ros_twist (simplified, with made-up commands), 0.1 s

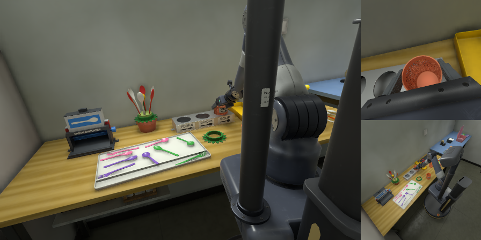R 662 52 91, 76 26 -60, 32 -95 0, 81. Base. Camera -375 298 468, 92 0 -39, -4 -99 -9

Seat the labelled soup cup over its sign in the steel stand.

twist: {linear: {x: 0.002, y: 0.000, z: -0.005}, angular: {x: 0.00, y: 0.00, z: 0.00}}
gripper: {position: 0.094}
cmd_vel: {linear: {x: 0.000, y: 0.000}, angular: {z: 0.00}}
